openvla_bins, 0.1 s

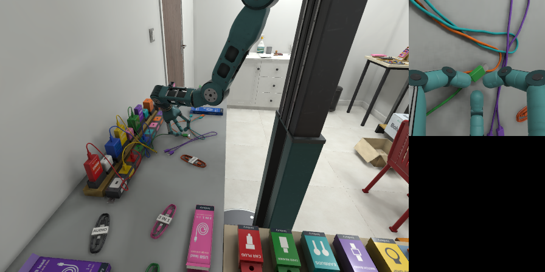R -107 -18 1078, 47 79 40, 30 29 -91, 19, tips 0 -18 137, 15 9 136, -16 9 136. Base. Camera 580, 1 -85 -53

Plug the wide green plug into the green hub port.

128 131 129 128 128 128 34 128 128 128 128 128 128 128 128 128 128 128 128
